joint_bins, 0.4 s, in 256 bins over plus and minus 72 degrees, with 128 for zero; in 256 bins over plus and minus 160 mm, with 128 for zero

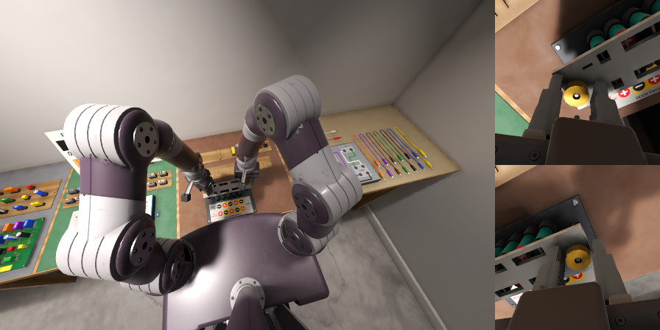R joints -22 12 31 119 0 19 34, 323 -83 96, 0 0 -100, -22 -98 0, 33. L joints -19 9 34 119 0 18 -22, 321 101 94, 0 0 -100, -65 -76 0, 33. Torso joints 743. Base. Camera 8 -15 754, 51 -11 -85, -22 -98 0

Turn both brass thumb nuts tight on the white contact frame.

128 128 128 128 128 128 40 88 127 129 127 128 127 129 217 89 128 128 128 128
